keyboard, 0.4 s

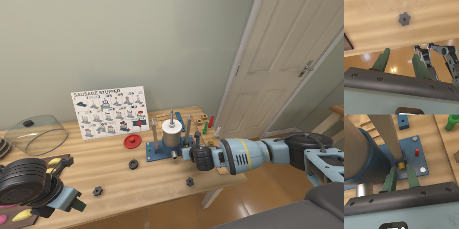R 88 555 370, -15 71 69, 98 0 21, 24. L -335 487 102, 0 100 -1, 98 0 -19, 54. Base. Head -12 40. Camera 1362, 0 64 77, 100 0 0

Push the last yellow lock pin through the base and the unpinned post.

R> d12 r29 s25 k1 q4 l5 z12
